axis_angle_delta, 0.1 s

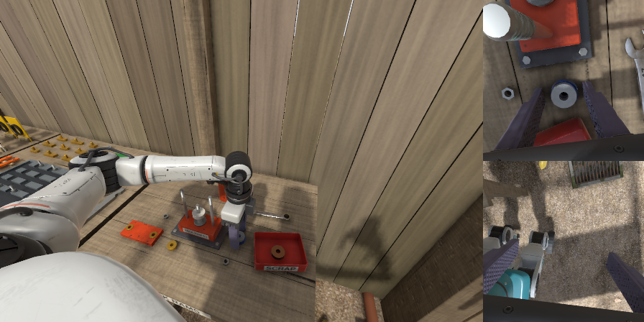R 300 -270 362, 0 0 -100, 0 -100 0, 128. L 416 298 20, -1 0 -100, 94 35 -1, 56. Base. Camera 138 56 546, 64 53 -56, 64 -77 0

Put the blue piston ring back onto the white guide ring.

right position: 0.0 0.0 0.0
left position: 0.0 -0.1 -0.5; rotation: -0.13 -0.83 0.54 0.9; gripper: 3.5
base: 0.0 0.0 0.0
